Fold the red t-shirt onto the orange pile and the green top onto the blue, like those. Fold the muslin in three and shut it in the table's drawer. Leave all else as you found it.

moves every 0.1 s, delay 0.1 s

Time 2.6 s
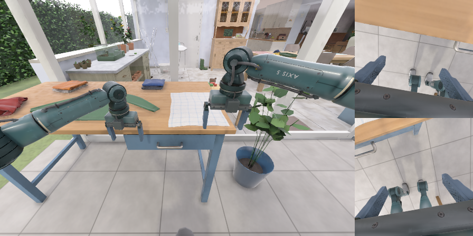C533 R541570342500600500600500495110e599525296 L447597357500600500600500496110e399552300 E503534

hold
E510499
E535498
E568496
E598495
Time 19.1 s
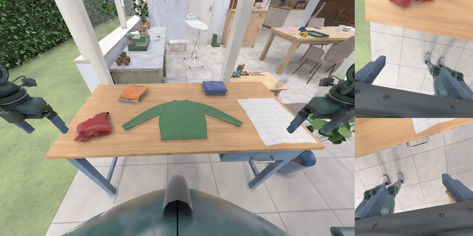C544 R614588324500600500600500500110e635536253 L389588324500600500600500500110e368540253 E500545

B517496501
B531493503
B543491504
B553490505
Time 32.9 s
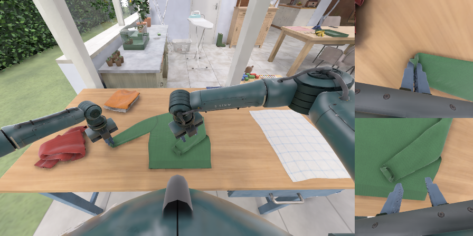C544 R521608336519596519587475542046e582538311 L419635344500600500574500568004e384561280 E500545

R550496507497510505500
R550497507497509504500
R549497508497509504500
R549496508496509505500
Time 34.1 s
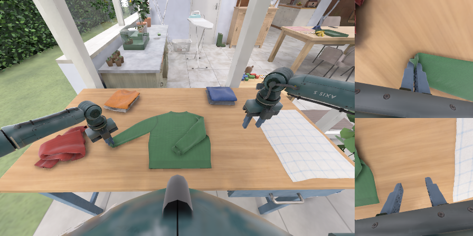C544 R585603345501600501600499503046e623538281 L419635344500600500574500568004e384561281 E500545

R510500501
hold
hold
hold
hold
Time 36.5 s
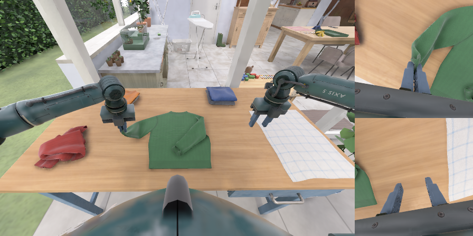C544 R587603345500600500600500501046e623538280 L447606342484598507597514521004e396553296 E500545

L536491497500513504500
L537494498501513504500
L537497498501513505500
L537500498501513504500
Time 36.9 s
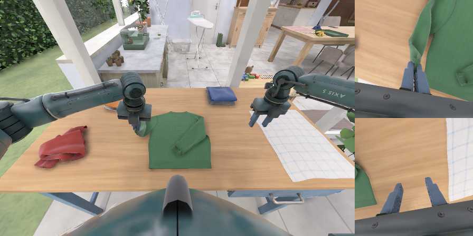C544 R587603345500600500600500501046e623539280 L463603341480597511598520502004e408552304 E500545

L537503497500513504500e531498515
L535507497500513504500e531499513
L535509498501513504500e531501511
Re501497501 L533512498501513504500
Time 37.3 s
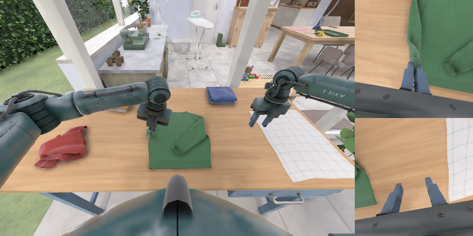C544 R587603345500600500600500501046e623539280 L478605340476596516595527483004e422552310 E500545

L532514498501513504500
L529517498501513504500
L527519498500513504500
L525521498500513504500
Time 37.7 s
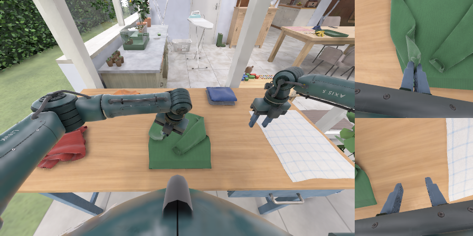C544 R587603345500600500600500501046e623538280 L492612339473594522588533465004e435555312 E500545

L523523499501513504500
L520524499501513503500
L517526499501513504500
L513527499501513504500
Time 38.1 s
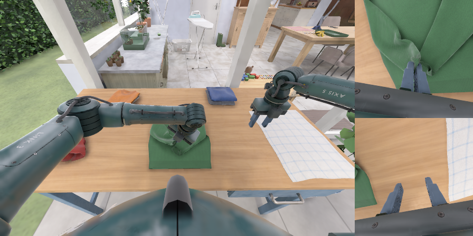C544 R587603345500600500600500501046e623538280 L501622339473592528577538450004e444559312 E500545

L510525499500512503500
L505516499500507502500
L502505500
hold
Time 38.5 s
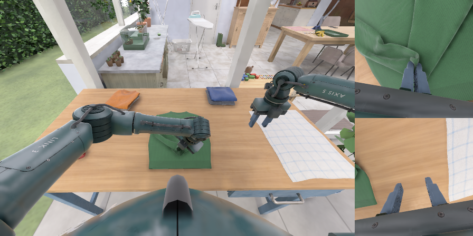C544 R587603345500600500600500501046e623538280 L505630338473591532568542440004e448562311 E500545

hold
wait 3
L502499498500501500510
L503498496500501500518
L505498494
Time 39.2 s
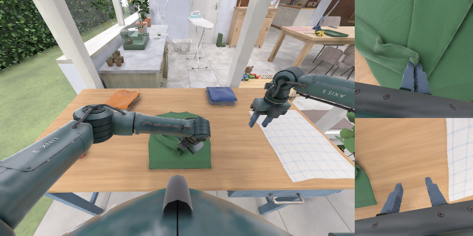C544 R587603345500600500600500501046e623538280 L505630338473591533568542440010e448562311 E500545

L507498493500500500516
L510498490
L512497487500500500510
L512492487e511496501
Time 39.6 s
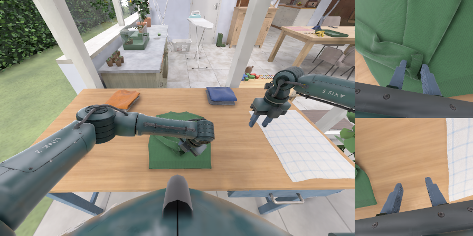C544 R587603345500600500600500501046e623538280 L509629334473591533568542440034e451563310 E500545

L510486488500499500500
L505480494499497498500
L500476500497495495500
L497475503497494494500
